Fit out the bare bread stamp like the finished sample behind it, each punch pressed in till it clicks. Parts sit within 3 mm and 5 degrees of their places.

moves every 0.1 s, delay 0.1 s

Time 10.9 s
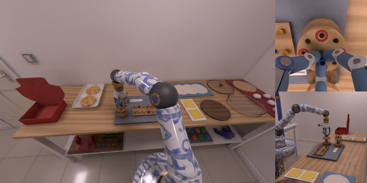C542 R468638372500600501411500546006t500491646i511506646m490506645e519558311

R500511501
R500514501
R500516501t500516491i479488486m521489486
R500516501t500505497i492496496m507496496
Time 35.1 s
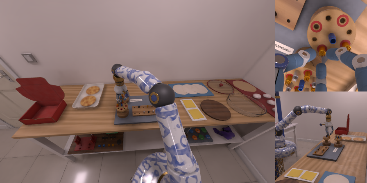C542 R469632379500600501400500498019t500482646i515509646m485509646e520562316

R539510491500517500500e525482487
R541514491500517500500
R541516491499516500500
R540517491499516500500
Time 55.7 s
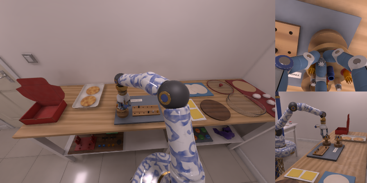C541 R473640367499600502403499522006t500489645i510506645m491505645e525553308

R500507501i501501501m499501501
R499500501t500498501i502501501m498501501
R500497501t500498500i502501500m498502500
R500497500t500496500i503502500m497502500
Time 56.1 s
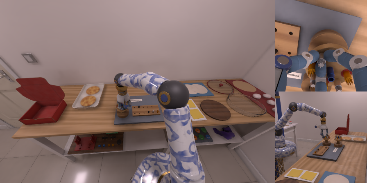C542 R473640366500600501403500522010t500488646i512507646m489506646e525553308

R500496500t500497500i503502500
R500497500i502501500
Rt500499500
Rt500498501i500500501m499501501
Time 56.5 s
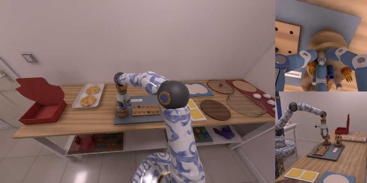C542 R473639366500600501403500522017t500483646i515509646m486508646e525553307

hold
Ri500500501
R500498500m499500500
R500488500
R502478500
R514480500
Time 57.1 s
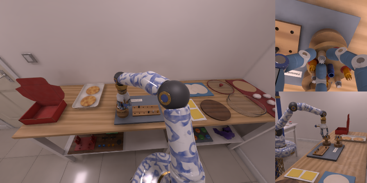C542 R473637366500600501403500522019t500482647i515509647m485509647e525553307

R527487502500499500500
R540497503
R549505504500499500500
R552510505500498500500
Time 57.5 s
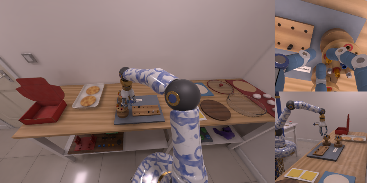C542 R484631367500600501402500521019t500482647i515509647m484509647e530549303

R552512505
R551514504500499499500
R550516503500499499500
R550517504500499499500
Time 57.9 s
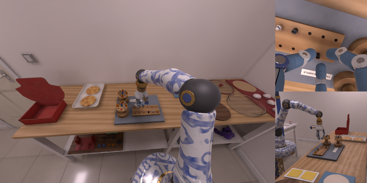C542 R506637369500600501402500519019t500482647i515509647m484509647e539546299

R550518505500499500500
R550519504500499500500
R547519504500499499500
R537518503500498499500
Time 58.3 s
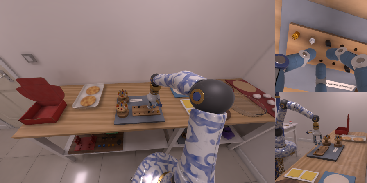C542 R528645370499600501402499518019t500482647i515509647m484509647e547546299

R526515502
R513508501
R504502500
hold
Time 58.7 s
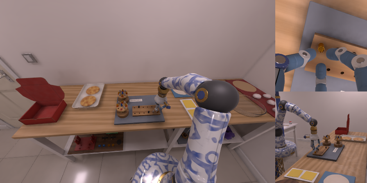C542 R540651371500600501401500516019t500482647i515509647m484509647e551548301

hold
R500509501
R500517501
R500519501
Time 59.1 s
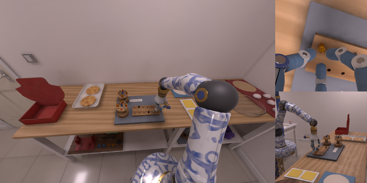C542 R540652371500600501401500516019t500482647i515509647m484509647e552549301

R500516500t500503500i497498500m503499500
R500511500t500505500i495497500m504498500
R500505500t500505500m504498500
Rt500505500i495497500m505497500
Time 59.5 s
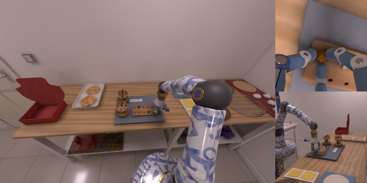C542 R540659371500600501401500516015t500485647i513508647m486508647e552551304

Rt500505500i499499499m505497500
Rt500502499i497498498m502499499
R500499500t500505497i492495495m506496496
R499493500t500508495i488493493m510494493
